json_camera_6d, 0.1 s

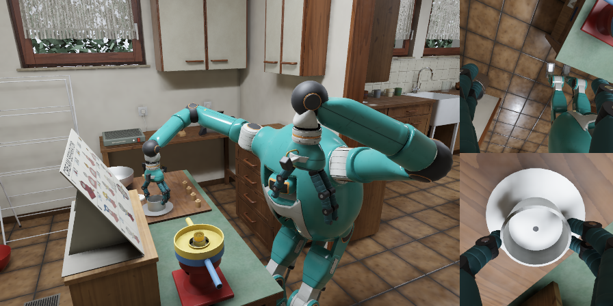R -326 204 1350, 2 95 31, 92 11 -38, 70, tips 0 -46 146, 12 41 146, -12 42 147. L 162 113 687, 1 95 33, -68 -23 70, 126, tips 0 75 145, 12 -74 147, -12 -74 147. Base. Camera 685, -1 -95 -32
{"right": {"position": [-0.326, 0.204, 1.350], "rotation": [0.396, -0.292, 0.871, 0.918, 0.108, -0.382], "gripper": 0.070, "thumb": [0.000, -0.046, 0.146], "index": [0.012, 0.041, 0.146], "middle": [-0.012, 0.042, 0.147]}, "left": {"position": [0.162, 0.113, 0.687], "rotation": [-0.735, 0.228, -0.639, -0.678, -0.233, 0.697], "gripper": 0.126, "thumb": [0.000, 0.075, 0.145], "index": [0.012, -0.074, 0.147], "middle": [-0.012, -0.074, 0.147]}, "base": [0.000, 0.000, 0.000]}

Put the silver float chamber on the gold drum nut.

{"right": {"position": [-0.323, 0.194, 1.342], "rotation": [0.396, -0.292, 0.871, 0.918, 0.107, -0.382], "gripper": 0.055, "thumb": [0.000, -0.027, 0.144], "index": [0.012, 0.026, 0.145], "middle": [-0.012, 0.025, 0.145]}, "left": {"position": [0.162, 0.114, 0.687], "rotation": [-0.735, 0.228, -0.639, -0.678, -0.233, 0.697], "gripper": 0.126, "thumb": [0.000, 0.075, 0.145], "index": [0.012, -0.074, 0.147], "middle": [-0.012, -0.074, 0.147]}, "base": [0.000, 0.000, 0.000]}
